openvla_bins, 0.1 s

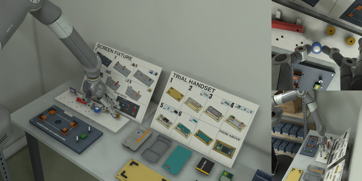R -196 83 1424, 0 75 67, 95 21 -22, 24, tips 0 -25 176, 30 108 170, 0 23 178, -30 108 170. Base. Camera 964, 8 -81 -58

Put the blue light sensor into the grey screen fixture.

116 127 120 128 117 121 16 128 128 128 128 126 129 128 128 128 128 126 129 128 128 128
